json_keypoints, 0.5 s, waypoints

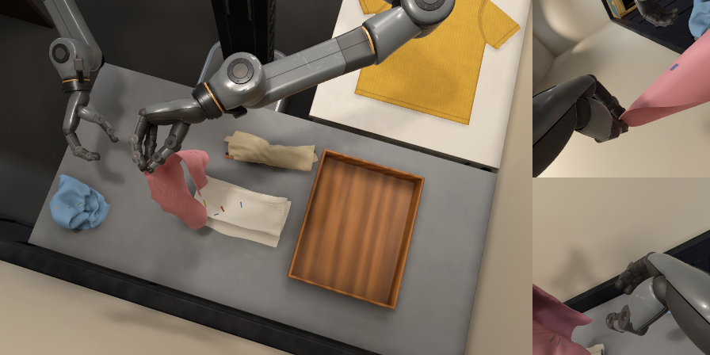R 588 -104 257, 38 82 -43, 91 -42 0, 43, tips 17 17 123, 26 76 125, 6 77 125, -15 77 121. L 627 104 495, 98 -7 -17, 7 100 0, 0, tips 14 -43 123, 24 -50 125, 6 -51 125, -13 -48 121. Base. Camera 721 349 1165, -19 -6 -98, -30 95 0
{"right": {"points": [542.1, -202.2, 308.9, 559.0, -90.5, 257.5, 616.3, -117.2, 257.3], "thumb": [16.9, 17.0, 123.4], "index": [26.2, 76.5, 124.5], "middle": [5.6, 77.1, 124.8], "ring": [-15.3, 76.9, 120.6]}, "left": {"points": [509.6, 112.9, 516.1, 628.2, 114.2, 495.3, 626.8, 94.2, 495.3], "thumb": [14.0, -43.0, 122.7], "index": [23.7, -50.0, 124.8], "middle": [5.6, -50.8, 125.0], "ring": [-12.6, -47.8, 121.2]}, "base": [0.0, 0.0, 0.000]}

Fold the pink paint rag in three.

{"right": {"points": [543.0, -202.6, 308.9, 561.3, -91.9, 257.5, 614.0, -115.8, 257.3], "thumb": [16.9, 21.0, 123.4], "index": [26.2, 72.4, 124.5], "middle": [5.6, 72.1, 124.8], "ring": [-15.3, 71.9, 120.6]}, "left": {"points": [508.9, 113.5, 516.0, 627.5, 113.7, 495.2, 625.9, 93.8, 495.1], "thumb": [19.7, -66.3, 111.9], "index": [22.8, -32.7, 116.9], "middle": [5.6, -42.6, 120.8], "ring": [-13.0, -47.7, 121.3]}, "base": [0.2, 0.0, 0.000]}
